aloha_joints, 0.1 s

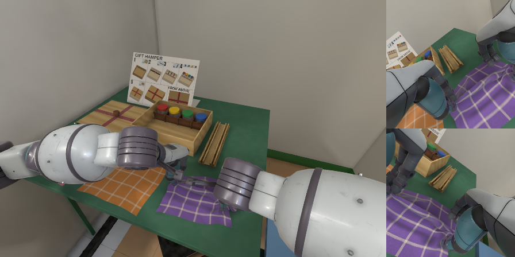R joints 134 58 -113 128 -132 68 -96, 671 -198 852, 0 0 -100, 100 -4 0, 47, tips 21 24 153, 30 91 154, 6 91 154. L joints 99 31 -70 121 39 -95 69, 677 -33 876, 1 0 -100, -99 14 -1, 0, tips 21 -41 152, 29 -59 154, 6 -55 151. Torso joints 339. Base. Camera 312 -190 1376, 77 22 -60, 29 -96 1
[1.733, 0.533, -1.218, 2.107, 0.678, -1.657, 1.208, 0.00, 0.021, -0.041, 0.152, 0.029, -0.059, 0.154, 0.006, -0.055, 0.151, 2.344, 1.014, -1.965, 2.231, -2.301, 1.182, -1.684, 0.39, 0.021, 0.024, 0.153, 0.030, 0.091, 0.154, 0.006, 0.091, 0.154, 0.339, 0.000, 0.000, 0.000]

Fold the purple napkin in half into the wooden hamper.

[1.742, 0.527, -1.208, 2.101, 0.697, -1.668, 1.202, 0.00, 0.024, -0.066, 0.144, 0.029, -0.042, 0.146, 0.007, -0.052, 0.149, 2.342, 1.014, -1.966, 2.230, -2.303, 1.181, -1.683, 0.39, 0.022, 0.025, 0.154, 0.030, 0.091, 0.155, 0.006, 0.091, 0.154, 0.339, 0.000, 0.000, 0.000]
